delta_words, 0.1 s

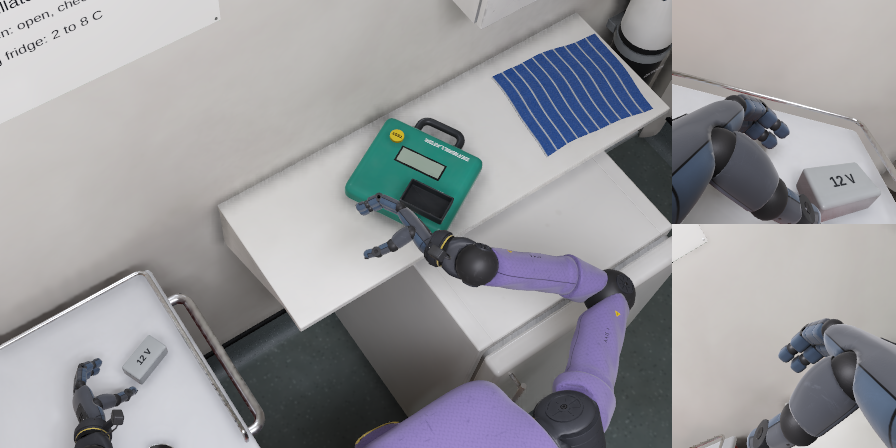R 103 1464 764, -93 35 -7, -11 -10 99, 70, tips 17 -3 106, 26 83 106, 7 83 106. L -366 1705 565, 44 58 69, 84 2 -54, 70, tips 17 2 106, 26 -83 106, 7 -83 106. Camera 2676, 3 88 47, 100 -3 0

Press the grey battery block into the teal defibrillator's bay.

R right 0 close 1t500500500i500500500m500500500 L right 16 down 11 away 13 open 1t500500500i500500500m500500500
